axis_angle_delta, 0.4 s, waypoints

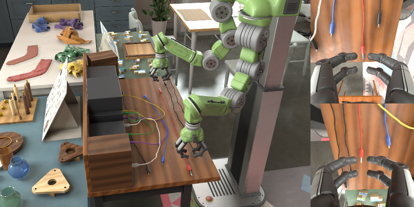R 385 -270 88, 0 0 -100, 100 -1 0, 20, tips 18 -18 131, 18 18 131, -18 18 131, -18 -18 131. L 387 421 87, 0 0 -100, -100 4 0, 21, tips 18 18 131, 18 -18 131, -18 -18 131, -18 18 131. Base. Camera 735 1472 1022, -15 -84 -53, -98 18 1

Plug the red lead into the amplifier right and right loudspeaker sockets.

right position: -0.2 2.6 -7.8; rotation: 0.09 0.11 -0.99 2.7; gripper: 2.4; thumb: 0.0 -0.2 0.0; index: 0.0 0.2 0.0; middle: 0.0 0.2 0.0; ring: 0.0 -0.1 0.0
left position: -0.2 -2.8 -7.8; rotation: 0.16 -0.04 0.99 2.3; gripper: 2.4; thumb: 0.0 0.2 0.0; index: 0.0 -0.2 0.0; middle: 0.0 -0.2 0.0; ring: 0.0 0.2 0.0
base: 0.0 0.0 0.0
